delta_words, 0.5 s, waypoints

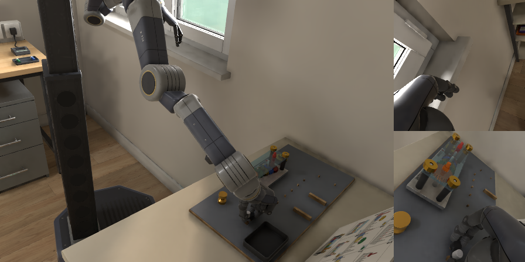R 192 635 624, -1 100 0, 78 1 63, 23, tips 15 27 124, 25 65 126, 6 65 125, -10 43 56, -22 42 51. L -106 419 1398, -17 98 -1, -98 -17 -7, 96, tips 15 12 123, 21 -106 124, 4 -106 125, -13 -107 122, -28 -104 102. Base. Camera 671, 4 53 85, 100 -8 0

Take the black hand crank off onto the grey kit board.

R down 3 close 15t501513497i498491498m501495498r500500500l501499501 L right 0 B500500500
